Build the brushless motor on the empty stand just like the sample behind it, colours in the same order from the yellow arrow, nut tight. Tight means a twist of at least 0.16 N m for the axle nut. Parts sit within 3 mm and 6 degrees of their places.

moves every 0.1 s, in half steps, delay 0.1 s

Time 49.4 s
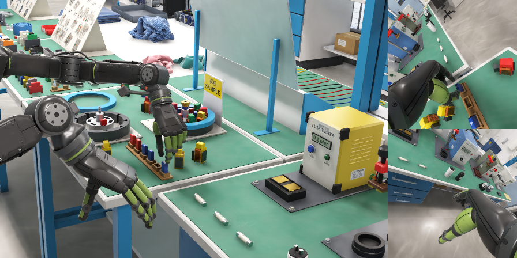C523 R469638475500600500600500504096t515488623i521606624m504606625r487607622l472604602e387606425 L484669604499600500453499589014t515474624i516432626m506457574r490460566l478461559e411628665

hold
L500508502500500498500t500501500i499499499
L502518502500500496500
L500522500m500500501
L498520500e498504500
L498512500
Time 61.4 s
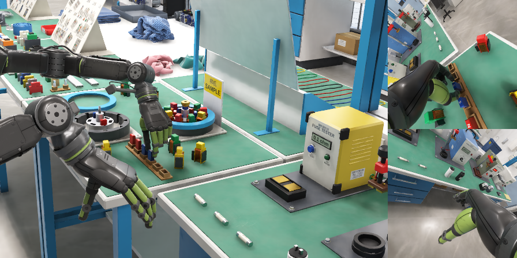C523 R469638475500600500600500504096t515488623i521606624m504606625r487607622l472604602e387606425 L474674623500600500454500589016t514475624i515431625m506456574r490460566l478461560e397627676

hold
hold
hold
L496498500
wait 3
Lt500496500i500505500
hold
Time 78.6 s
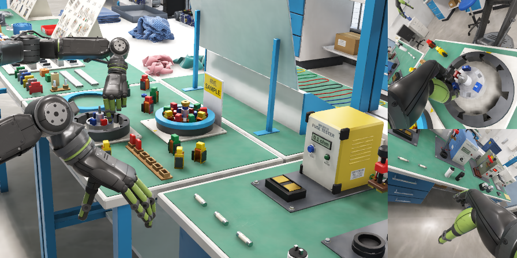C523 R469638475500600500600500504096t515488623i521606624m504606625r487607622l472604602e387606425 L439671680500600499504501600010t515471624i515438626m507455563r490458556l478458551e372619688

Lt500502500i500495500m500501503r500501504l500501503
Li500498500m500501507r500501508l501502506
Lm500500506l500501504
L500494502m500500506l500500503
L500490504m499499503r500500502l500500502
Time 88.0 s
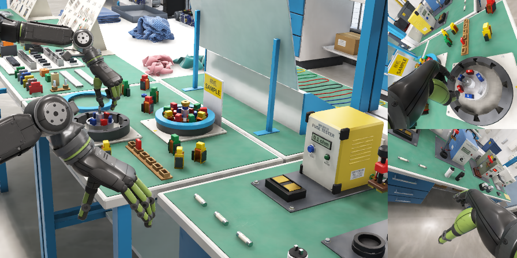C523 R469638475500600500600500504096t515488623i521606624m504606625r487607622l472604602e388606425 L435663686500600500415500553015t515474624i515432625m507457573r490460565l478461559e343605689

L547484431500524500500
L554498420500528500500
L556506416500530500500e573530503
L556510418500530500500e578524498
L556510418500530500500e582530492
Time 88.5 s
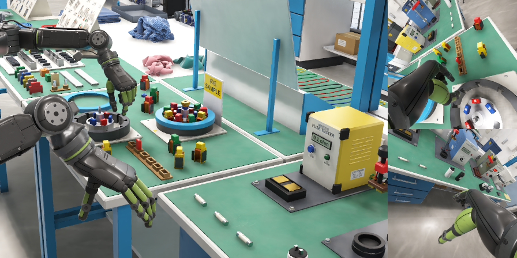C523 R469638475500600500600500504096t515488623i521606624m504606625r487607622l472604602e388606425 L448661666500600500431499572015t515474624i515432625m507456574r490460566l478461559e357612690

L554512418500530500500e581530488
L552514418500528500500
L549516425500526500500
L536522442500520498500
L523528466500512500500
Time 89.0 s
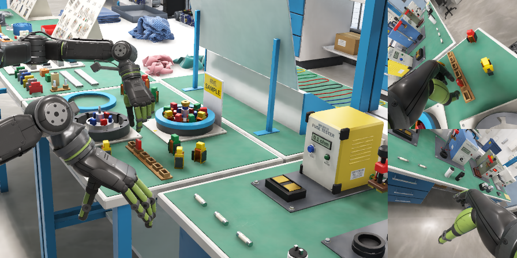C523 R469638475500600500600500504096t515488623i521606624m504606625r487607622l472604602e388607425 L462665645499600501452499588015t515474624i515432625m507456574r490460566l478461559e379619686

L509518485500506500500
hold
hold
hold
hold
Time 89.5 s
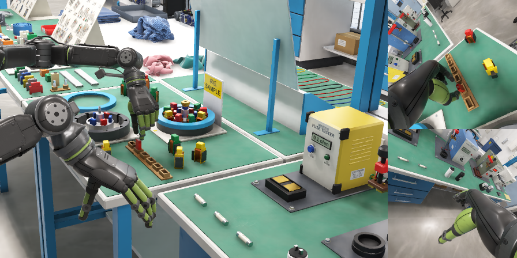C523 R469638475500600500600500504096t515488623i521606624m504606625r487607622l472604602e388607425 L464669642500600501456499590015t515474624i515432625m507456574r490460566l478461559e384622684

hold
L498510500498498498500
L498520502
L496524502
L498522500
L498514500
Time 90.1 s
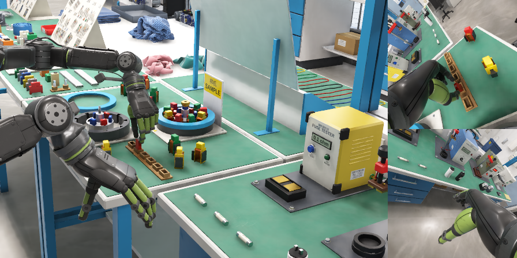C523 R469638475500600500600500504096t515488623i521606624m504606625r487607622l472604602e388607425 L464672642500600500455500589015t515474624i515432625m507456574r490460566l478461559e383623684

hold
hold
Lt500496500i500505500
hold
Li500505500
Lt500497500i501505500
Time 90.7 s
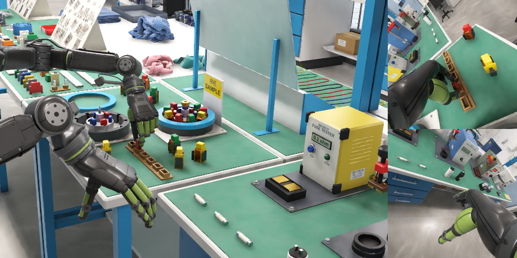C523 R469638475500600500600500504096t515488623i521606624m504606625r487607622l472604602e388607425 L464674642500600500455500589011t515472624i515435625m507456574r490460566l478461559e383624684

Lt500497500i501505500
Lt500499500i500501500
Lt500497499i500504498
Lt501493498i501508497m500500497r500500498l501500498
Lt501489497i502511496r500500497
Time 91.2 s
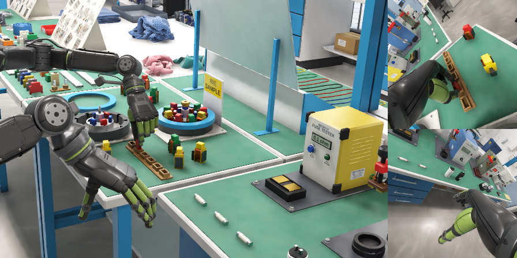C523 R469638475500600500600500504096t515488623i521606624m504606625r487607622l472604602e388607425 L464674642500600500455500589009t515471624i515438626m507456574r490460566l478461559e383624684

Lm500500497l501499497
Lt501489497m500500497r500500497
Lm500500497r500500497l501500498
Lm500500497l500500498
L498496498m500500497r500500497l500500498
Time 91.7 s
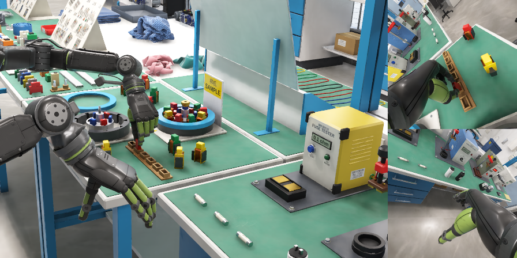C523 R469638475500600500600500504096t515488623i521606624m504606625r487607622l472604602e388607425 L464674642500600500455500589007t515470624i516440625m507456569r490460561l479460556e383624684

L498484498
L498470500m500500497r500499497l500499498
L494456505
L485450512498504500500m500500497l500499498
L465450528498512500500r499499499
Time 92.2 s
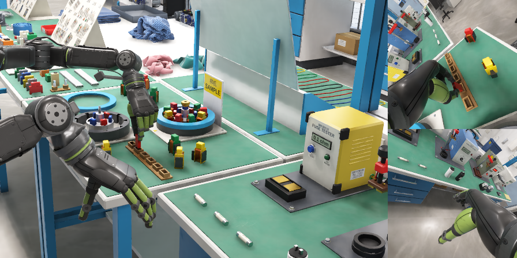C523 R469638475500600500600500504096t515488623i521606624m504606625r487607622l472604602e388607425 L464669642500600500455500589007t515470624i516440625m507456565r491459558l479459553e383622685

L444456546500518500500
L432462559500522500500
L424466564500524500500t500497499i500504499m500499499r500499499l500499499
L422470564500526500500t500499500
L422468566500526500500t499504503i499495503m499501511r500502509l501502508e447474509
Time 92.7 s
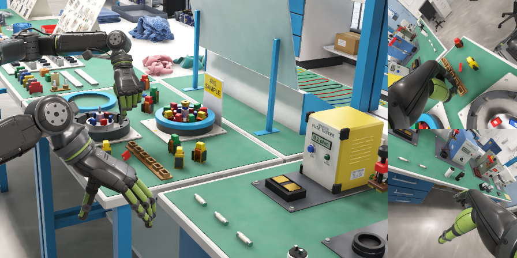C523 R469638475500600500600500504096t515488623i521606624m504606625r487607622l472604602e388607425 L450658655501600499470501595000t516461622i517448622m507455563r490458557l478459551e371617688

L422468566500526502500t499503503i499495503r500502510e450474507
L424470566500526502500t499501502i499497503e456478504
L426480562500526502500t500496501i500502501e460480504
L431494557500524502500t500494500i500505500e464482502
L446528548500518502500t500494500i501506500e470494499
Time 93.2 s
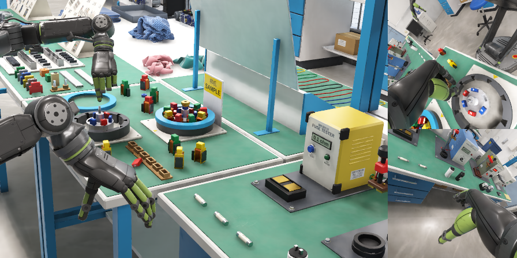C523 R469638475500600500600500504096t515488623i521606624m504606625r487607622l472604602e387606425 L430651672501600499493501600000t515463625i516444626m506457574r490460566l479461559e358610690

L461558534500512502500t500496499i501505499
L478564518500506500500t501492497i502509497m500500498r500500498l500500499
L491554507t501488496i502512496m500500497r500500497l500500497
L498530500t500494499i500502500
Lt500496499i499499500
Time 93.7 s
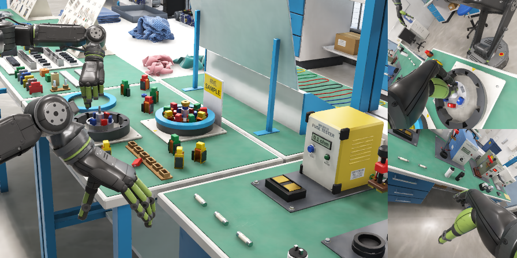C523 R469638475500600500600500504096t515488623i521606624m504606625r487607622l472604602e388606425 L421663680501600498503502600000t515460625i517451625m506456572r490460565l479461558e353610690

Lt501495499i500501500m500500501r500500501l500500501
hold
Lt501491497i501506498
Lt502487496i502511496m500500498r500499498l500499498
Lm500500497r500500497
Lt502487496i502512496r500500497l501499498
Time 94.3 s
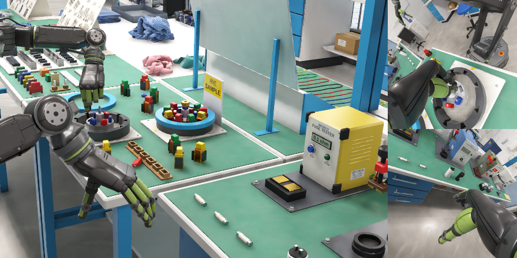C523 R469638475500600500600500504096t515488623i521606624m504606625r487607622l472604602e388606425 L421664680501600499503501600000t514459625i517448626m506456572r490460564l478461558e353610690

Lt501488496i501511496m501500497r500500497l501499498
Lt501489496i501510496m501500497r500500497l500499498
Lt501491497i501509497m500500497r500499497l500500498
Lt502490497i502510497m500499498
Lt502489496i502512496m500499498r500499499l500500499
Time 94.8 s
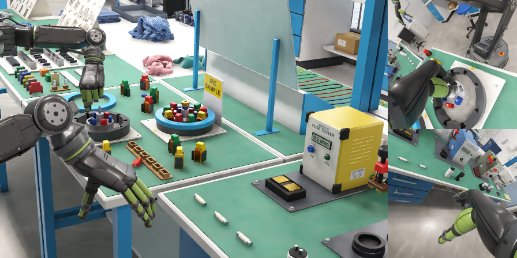C523 R469638475500600500600500504096t515488623i521606624m504606625r487607622l472604602e388606425 L421664680501600499503501600000t514458625i516448626m506456567r490459559l478459554e353610690

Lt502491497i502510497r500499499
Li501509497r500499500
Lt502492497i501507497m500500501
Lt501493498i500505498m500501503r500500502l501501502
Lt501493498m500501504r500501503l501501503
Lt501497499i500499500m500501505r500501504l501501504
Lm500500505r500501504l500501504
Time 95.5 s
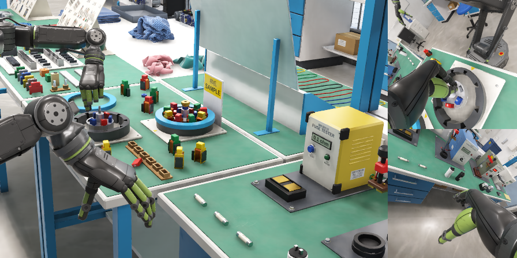C523 R469638475500600500600500504096t515488623i521606624m504606625r487607622l472604602e388606425 L421664680501600499503501600000t514460625i517450625m507456568r490458560l479460555e353610690

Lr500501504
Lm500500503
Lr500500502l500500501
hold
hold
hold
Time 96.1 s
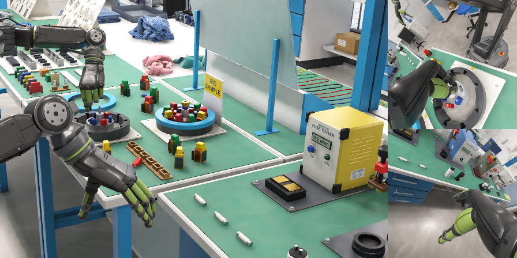C523 R469638475500600500600500504096t515488623i521606624m504606625r487607622l472604602e388606425 L421664680501600499503501600000t514461625i517450625m507457574r490460566l479461559e353610690

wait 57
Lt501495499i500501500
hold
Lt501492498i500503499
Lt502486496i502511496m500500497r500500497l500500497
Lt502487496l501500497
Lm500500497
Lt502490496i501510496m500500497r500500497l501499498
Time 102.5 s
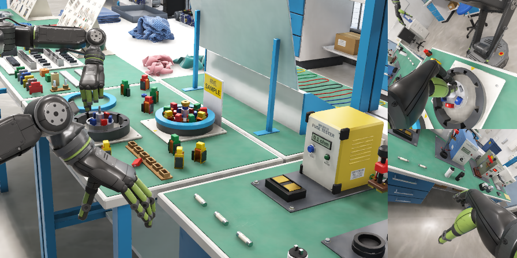C523 R469638475500600500600500504096t515488623i521606624m504606625r487607622l472604602e388606425 L421664680501600499503501600000t514458625i517448626m507457571r490460563l479461556e353610690

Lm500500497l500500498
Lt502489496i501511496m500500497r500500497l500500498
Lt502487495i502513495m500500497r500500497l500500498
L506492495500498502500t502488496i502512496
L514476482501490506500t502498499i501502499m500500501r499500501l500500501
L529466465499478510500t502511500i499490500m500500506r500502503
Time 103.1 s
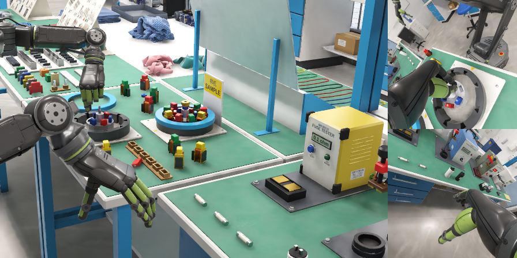C523 R469638475500600500600500504096t515488623i521606624m504606625r487607622l472604602e388606425 L421664680501600499503501600000t513458624i517448626m507457566r491460559l479460553e353610690

L546470441498464516500t502516500i498480501r500500506l500501506
L559484426496452520500t501514500i498484500m500500506r500500505
L563506421494448523500i499490499m500500502
L563522421492448523500m499500502r500500502
L563528421488448521500
